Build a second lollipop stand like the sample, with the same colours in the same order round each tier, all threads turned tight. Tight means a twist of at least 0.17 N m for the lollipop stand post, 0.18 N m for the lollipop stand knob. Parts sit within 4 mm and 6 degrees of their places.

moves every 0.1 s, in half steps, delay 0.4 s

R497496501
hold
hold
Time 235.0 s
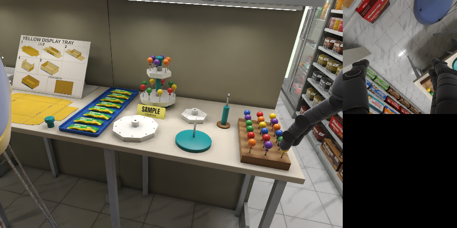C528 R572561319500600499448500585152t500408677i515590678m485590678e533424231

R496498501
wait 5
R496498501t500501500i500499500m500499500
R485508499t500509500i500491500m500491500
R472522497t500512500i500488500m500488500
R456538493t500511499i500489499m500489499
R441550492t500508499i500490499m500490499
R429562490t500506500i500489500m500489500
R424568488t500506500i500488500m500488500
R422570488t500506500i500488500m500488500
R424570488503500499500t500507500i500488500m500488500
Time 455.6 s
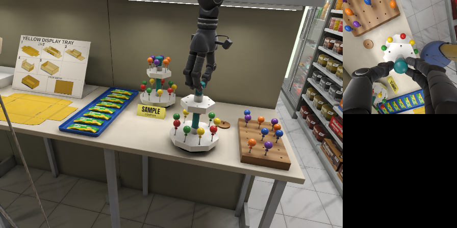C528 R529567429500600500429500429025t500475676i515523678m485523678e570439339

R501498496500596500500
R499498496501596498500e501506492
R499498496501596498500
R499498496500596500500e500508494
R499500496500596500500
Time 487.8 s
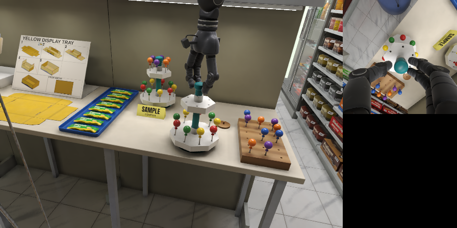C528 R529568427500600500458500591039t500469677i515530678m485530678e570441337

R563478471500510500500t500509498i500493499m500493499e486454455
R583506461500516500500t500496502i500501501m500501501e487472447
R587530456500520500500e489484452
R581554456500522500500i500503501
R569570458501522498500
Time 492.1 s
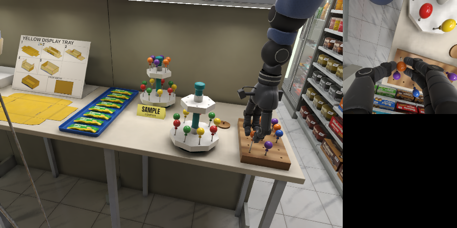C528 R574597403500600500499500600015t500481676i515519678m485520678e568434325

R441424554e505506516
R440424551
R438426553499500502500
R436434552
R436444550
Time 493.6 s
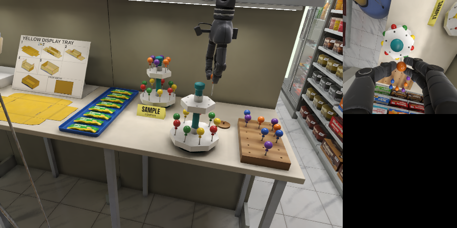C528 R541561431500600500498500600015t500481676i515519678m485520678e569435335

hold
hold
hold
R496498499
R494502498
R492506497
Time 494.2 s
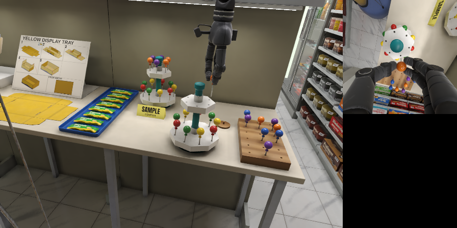C528 R541562431500600500498500600015t500481676i515519678m485520678e569435336

R491506495
R493506496
R497506497
R496508499
R496508499
R498508499
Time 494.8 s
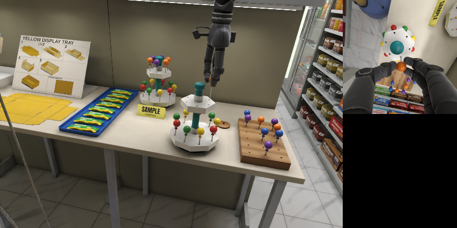C528 R540563431500600500499500600015t500481676i515519678m485520678e569435336

R498508499
R496508499
R496508499
R497508497
R497508497
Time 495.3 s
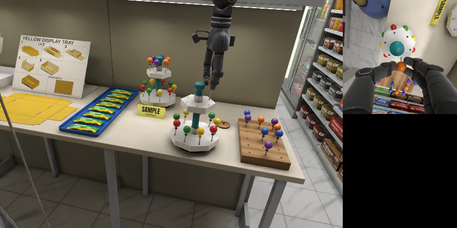C528 R540566431500600500499500600015t500481676i515519678m485520678e570435337

hold
R498500499
R499498497
hold
hold
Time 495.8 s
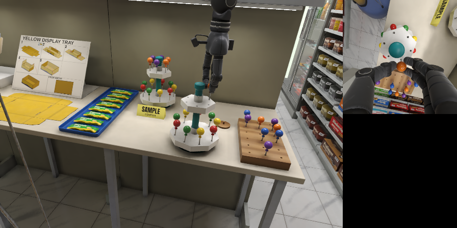C528 R540569431500600500498500600015t500481676i515519678m485520678e570436339

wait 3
Rt500507498i500494498m500494498
R498496499t500501500i500499500m500499500
Rt500499500i500501500m500501500
Rt500498500i500503500m500503500
Rt500497500i500504500m500504500
Rt500497500
Rt500496500
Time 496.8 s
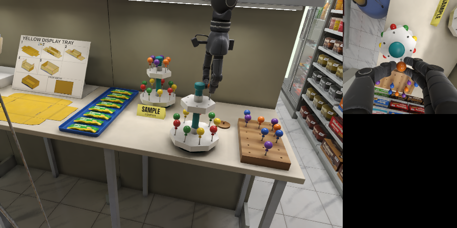C528 R540569431500600500499500600017t500480677i515519678m485521678e570436338

Ri500502500m500499500
Rm500499500
Rt500499500
hold
Rm500501500
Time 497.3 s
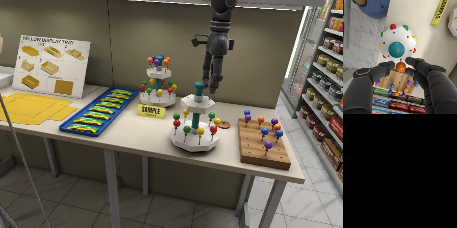C528 R540569431500600500498500600026t500476677i515523678m485525678e570436339

R497490497
R497476497
R499460497
R501448498
R508448494
R524460487500502500500
R542480476500506500500e493492464
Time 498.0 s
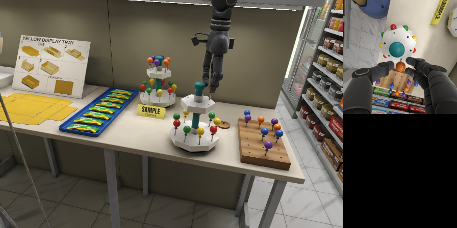C528 R540567431500600500498500600028t500474677i515525678m485525678e570435338

R560506466500510500500
R572528457500514500500
R573546453500520500500
R569556452500522500500e495498471
R568562451501522498500e497506478
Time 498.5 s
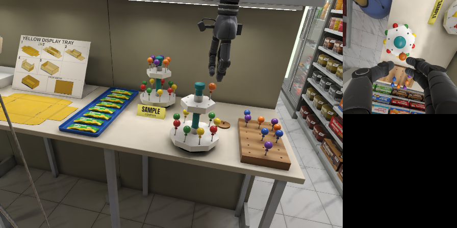C528 R545557428500600500500500600028t500474677i515525678m485525678e568432330

R568562451501524498500e498508480
R565564453501524498500e500510494
R562566454501522498500e501512496
R563564452501520498500e503516499
R562562456503518499500
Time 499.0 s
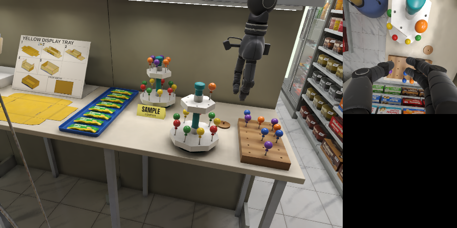C528 R564570416499600500518501598028t500474677i515525678m485525678e566430322

R551562463503514499500
R537556473501508498500
R520542486
R506526496
R498512499
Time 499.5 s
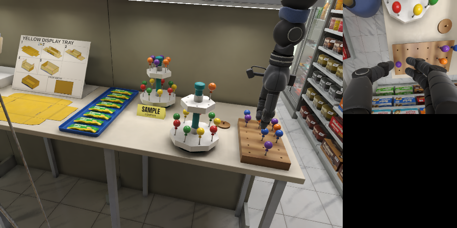C528 R582588404499600500537500593028t500474677i515525678m485525678e566433320

R496504499
hold
hold
hold
hold
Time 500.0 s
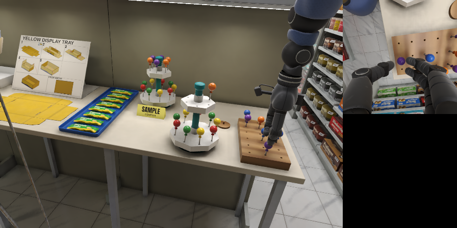C528 R587599400500600500540500592028t500474677i515525678m485525678e567436323

hold
R497498501
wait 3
R499506502
R499516502e505518516
R497522501
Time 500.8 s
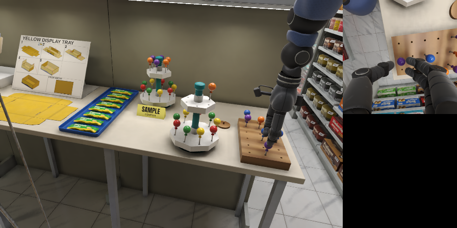C528 R587599400500600500540500592028t500474677i515525678m485525678e568436324

R498522499500502500500
R498520499
R497518501t500505500i500496500m500496500
R497510501i500495500m500495500
R499504497t500506500i500495500m500495500
Rt500504500i500495500m500495500
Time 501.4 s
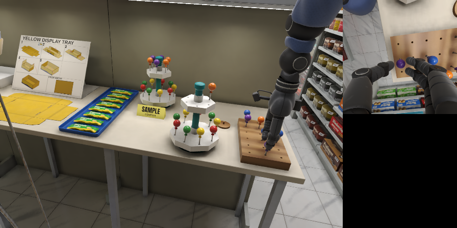C528 R587604400500600500541500591028t500474677i515525678m485525678e568439327

Rt500502499i500499499m500499499
Rt500506497i500496498m500495498
Rt500511495i500493497m500492497
R497494501t500512495i500491497m500491497
R496480501m500491497
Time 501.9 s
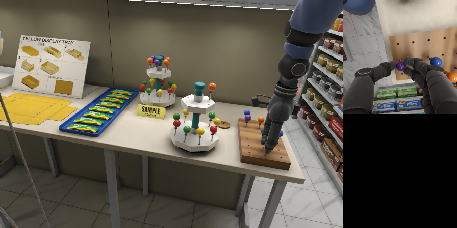C528 R587607400500600500541500591018t500479677i515520678m485521678e569440328

R496464499
R496448499
R495440502500498500500e495486479
R487434514500488500500e496486488
R473430531500476500500e498486499
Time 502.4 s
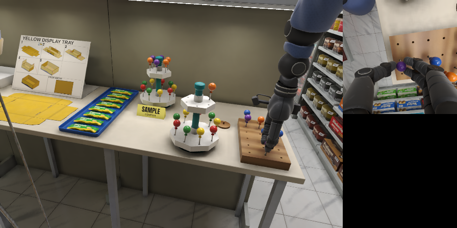C528 R587606401500600500541500591016t500481676i515519677m485520678e569439327

R458434547499462502500e502486520
R450442559497448501500e506492532
R448450560498440499500
R451452557500440500500
R453452551500440500500
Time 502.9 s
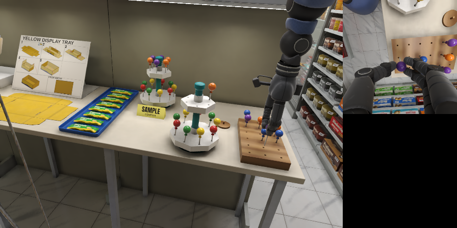C528 R584590403500600501533499595016t500481676i515519677m485520677e567433321

R456452548500440500500
R459452545500440500500e505502529
R460454543500442500500e505506529
R459454545500442500500e505506535
R458456547500440500500e505504535
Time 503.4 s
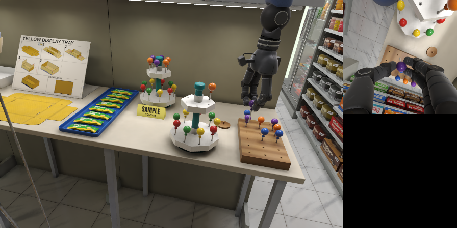C528 R572576418500600500481500598016t500481676i515519677m485520677e567430327

R454460548500440500500e505508540
R450464546498440499500e507510541
R441468547500440500500e506516549
R432472544500442500500e506520549
R420474530500444500500
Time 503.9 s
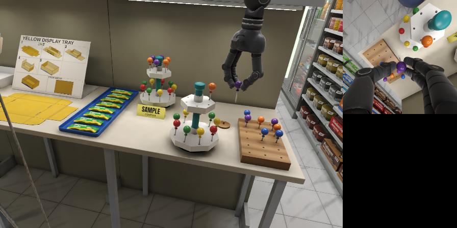C528 R562565431500600501432499574016t500481676i515519677m485520677e568429334

R414480511500448500500
R421494496500460500500
R439508487500474500500
R462518487
R482522492
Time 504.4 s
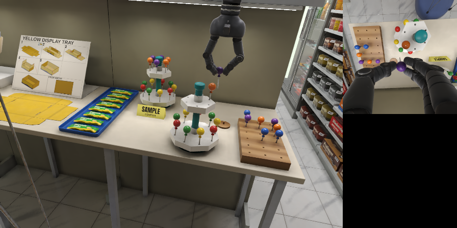C528 R546557442500600500404500528016t500481676i515519677m485520677e570433344

R495516496
R497508497
hold
R497498497
hold
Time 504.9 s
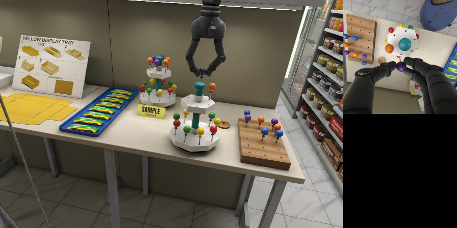C528 R533560441500600500400500507016t500481676i515519677m485520678e570434349

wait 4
R498496495
hold
hold
hold
R498500495
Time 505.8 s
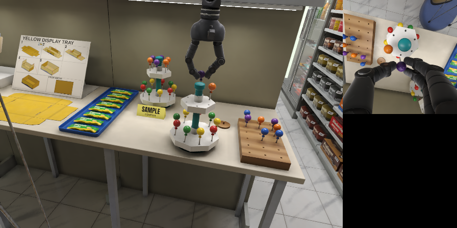C528 R533561441500600500400500507016t500481676i515519677m485520678e570434349

R498502493501498503500t500510497m500490497
R497504490
R496504488503500503500
R495506490
R498506493501500503500
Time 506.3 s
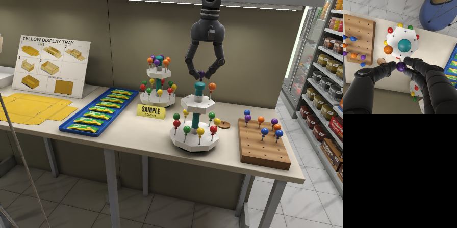C528 R532562440500600500400500507016t500481676i515519677m485520678e570434348

R497508497e501508498
R499508497
R499508497
R499508497
R499508497
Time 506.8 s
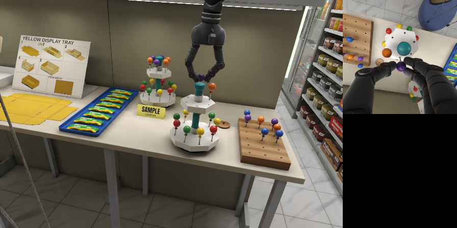C528 R532564439497600501400497506016t500481676i515518677m485519678e570433346

R499508496
R499508496
R501508498
R501506498
hold
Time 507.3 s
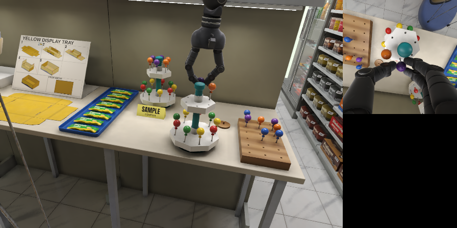C528 R532567439497600501400497506016t500481676i515518677m485519678e570434347

R499496497
hold
hold
R497498497
hold
hold
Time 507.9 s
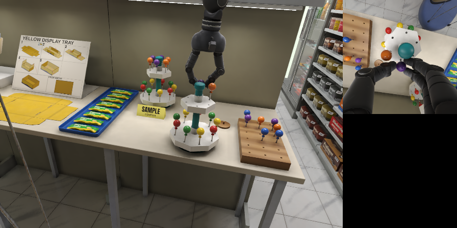C528 R533569438497600502400497506016t500481676i515518677m485519678e570434347

Rt500510496i500494498m500492497
Rt500504498i500497499m500496498
R497496497t500499500i500501500m500501500
Rt500498500i500502500m500502500
Rt500497500i500503500m500503500
Rt500497500i500504500m500504500
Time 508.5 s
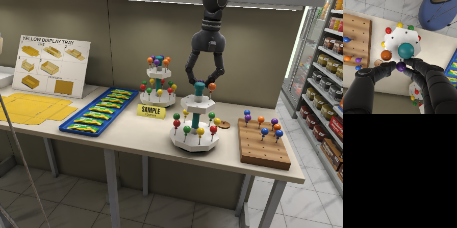C528 R533569438497600502400497506016t500481676i515518677m485519677e570434347

hold
Rt500497500m500501500
hold
Ri500501500
R499496497m500500501
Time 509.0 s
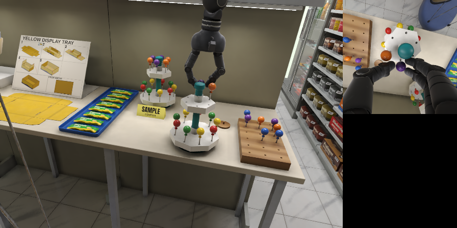C528 R532569438497600501400497506024t500476676i515522677m485524677e570434347

R499486497
R499470497
R501454498
R503444499
R513450505
R529466514500496500500
R550492521498490499500
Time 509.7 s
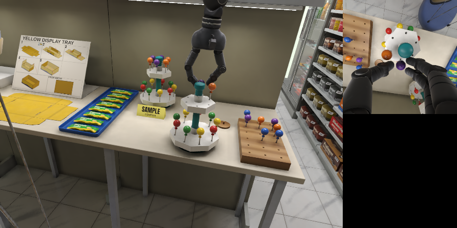C528 R533565438497600502400497506028t500474676i515524678m485524678e570432345

R568514530501484498500e502514520
R579534529501480498500
R583544524501476498500
R584554514501474496500
R580560506501472496500
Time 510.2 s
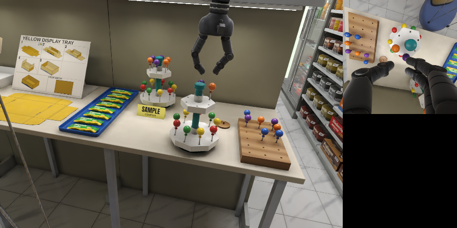C528 R539557441497600501400497503028t500474676i515524678m485524678e569431344

R575566503501472496500
R573570502501472496500
R573570502502474494500e502528537
R575568503502476494500e502530537
R569564503501480496500e501530540
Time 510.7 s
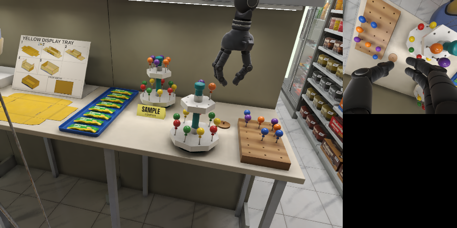C528 R563572447497600500402497478028t500474676i515524678m485524678e570434352

R555562500501486496500e500530544
R532550498e500528532
R513536498501498498500
R503520497
R499508497
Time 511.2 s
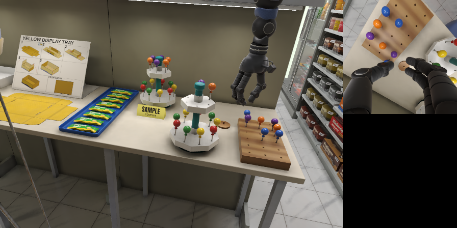C528 R581589448499600499409499459028t500474676i515524678m485524678e570440360

R499502497
hold
hold
hold
R497506497
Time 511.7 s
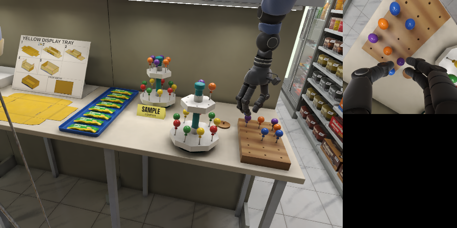C528 R586599449499600499410499456028t500474676i515524678m485524678e570444364

R497516497501500498500
R496524499
R498524499
R499522497
R497518497t500504500i500497500m500495499
R497510497t500505500i500496500m500494499
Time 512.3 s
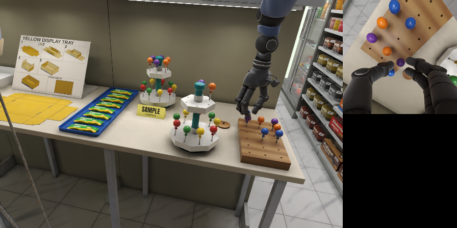C528 R586601448500600499410500456028t500474676i515524678m485524678e570444365

Rm500495500
Rt500505500i500496500m500496500
Rt500499500i500496500m500501500
Rt500499500
Rt500505498i500499499m500495498
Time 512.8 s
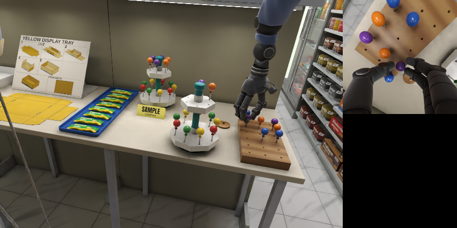C528 R586607449500600499410500456022t500477676i515522678m485521678e570447368

R498494499t500510497i500498499m500493498
R498480499t500507498i500499499m500495499
R499462497t500507498i500496499m500494499
R499446497t500507497i500495498m500493498
R493438496502498501500t500508497m500492497
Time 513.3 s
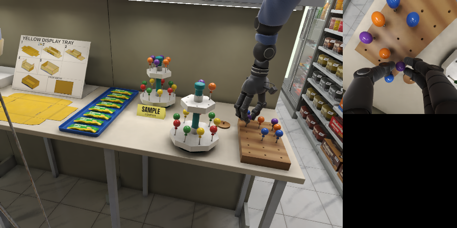C528 R586607448500600500410500456019t500478677i515519678m485520678e570447368

R478426497502496501500i500494498
R457418496500492500500t500509497i500494498m500491497
R437416499498488499500t500510496i500493498e500480468
R424420499497486501500t500511496i500492498m500490497e500488475
R418422499499484502500e500488477
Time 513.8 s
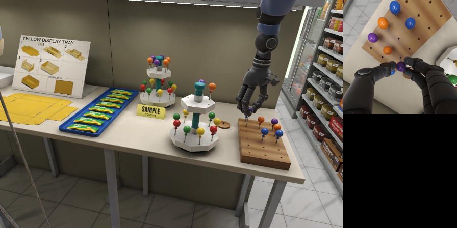C528 R586597449500600500410501456016t500480676i515519677m485519678e570442363

R418422497499482502500
R418422497499480502500
R418422497497478501500
R418420499497478501500
R416422503497478501500
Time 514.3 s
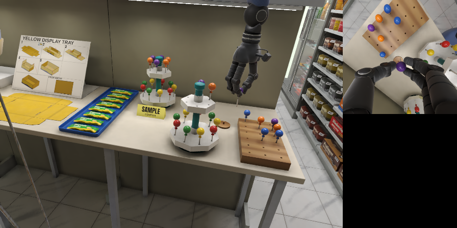C528 R570577448501600501416501446015t500481676i515519677m485519678e570435353

R413428502497480501500e502510505
R408436498499480502500
R406452491499480502500
R408470479497482501500
R421498464497486501500e497486508
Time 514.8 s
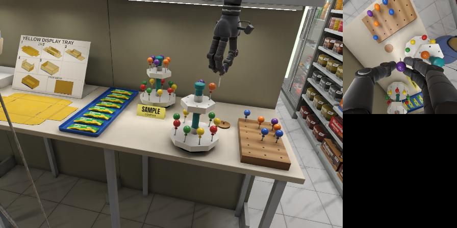C528 R549556449501600501427501431015t500481676i515518677m485519678e570431349

R438526453499488502500e494472498
R458552450499490502500e498484493
R474562457499490502500e499494497
R486554472
R494536485
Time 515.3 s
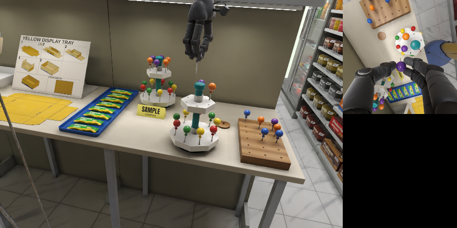C528 R526547445501600501439501420015t500481676i515518677m485519678e570431351

R498516495
R497508497t500507497i500496498m500493497
hold
R497498497
Rt500507498m500493498
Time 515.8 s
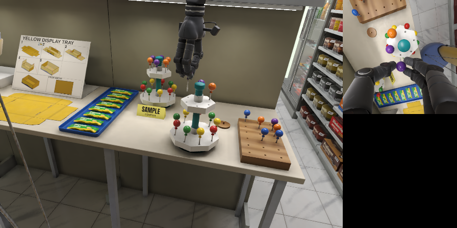C528 R520560437500600500445500417015t500481676i515518677m485519678e569430352

R497498497
R499498497
hold
hold
hold
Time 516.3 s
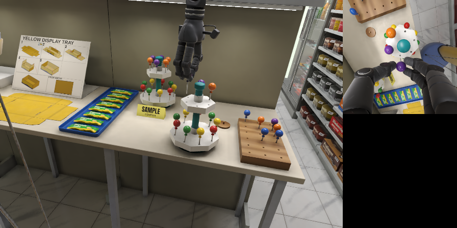C528 R520562436500600500445500417016t500480676i515519677m485519678e569430352

R499498497
R501500496
R504504495
R506504496
R504506495
R501506496
R499508497
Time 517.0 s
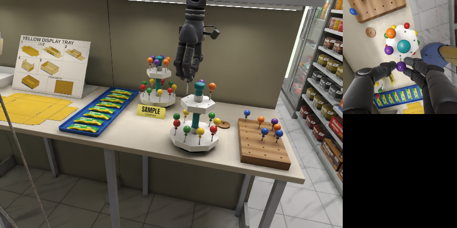C528 R521562436500600500445500417016t500480676i515519677m485519678e569430352

R497508497
R497508497
R498506499
R498508499
R499508497
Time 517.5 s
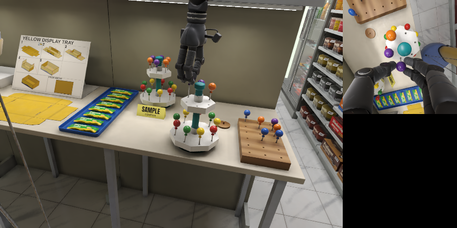C528 R522565436500600500445500417016t500480676i515519677m485519678e569430352

R499508497
R499506497
R499504497
hold
R499498497
